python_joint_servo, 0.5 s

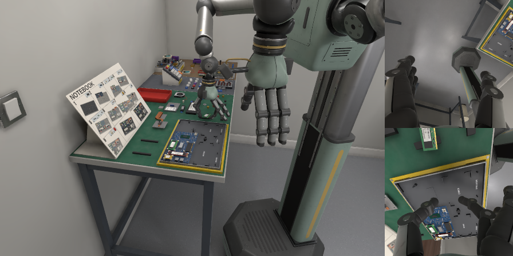R joints 84 45 -117 122 -59 -21 10, 384 -179 79, 5 9 -99, -88 48 0, 40, tips 0 -31 145, 23 101 130, 0 27 146, -23 98 134. L joints 150 66 -138 128 -84 22 -126, 396 362 358, 0 0 -100, 1 -100 0, 126, tips 0 76 145, 23 -74 147, 0 -74 147, -23 -74 147. Torso joints 888. Base. Camera 615 798 620, -14 -84 -52, -99 17 0
right.servo_j([1.459, 0.790, -2.041, 2.132, -1.024, -0.374, 0.176])
right.gripper.move(0.040)
right.move_thumb(0.000, -0.031, 0.145)
right.move_index(0.023, 0.101, 0.130)
right.move_middle(0.000, 0.027, 0.146)
right.move_ring(-0.023, 0.098, 0.134)
left.servo_j([2.624, 1.145, -2.414, 2.235, -1.467, 0.387, -2.197])
left.gripper.move(0.126)
left.move_thumb(0.000, 0.076, 0.145)
left.move_index(0.023, -0.074, 0.147)
left.move_middle(0.000, -0.074, 0.147)
left.move_ring(-0.023, -0.074, 0.147)
torso.move(0.888)
base.move(0.000, 0.000, 0.000)

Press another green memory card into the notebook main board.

right.servo_j([1.452, 1.224, -2.104, 2.182, -0.872, -0.347, -0.273])
right.gripper.move(0.033)
right.move_thumb(0.000, -0.028, 0.145)
right.move_index(0.023, 0.102, 0.129)
right.move_middle(0.000, 0.024, 0.146)
right.move_ring(-0.023, 0.102, 0.129)
left.servo_j([2.622, 1.141, -2.414, 2.232, -1.465, 0.386, -2.197])
